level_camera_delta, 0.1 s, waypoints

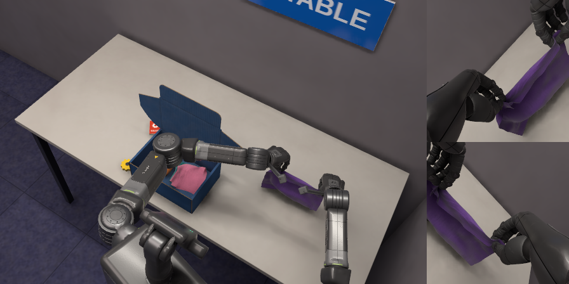R 449 1315 753, 4 99 14, 26 -15 95, 0, tips 16 49 121, 24 58 125, 5 56 125, -12 52 122, -28 54 109. L 300 1316 847, 11 99 10, -75 15 -65, 0, tips 16 -50 121, 24 -57 125, 3 -55 125, -13 -51 122, -27 -53 109. Base. Camera 2297, 3 81 59, 100 -4 0

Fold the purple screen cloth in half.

R475543459496504502500t503522488i496482493m500493496r500501500l500500500 L474543458497505504500t503479488i495517493m501507496r500500500l500499500 B500500500
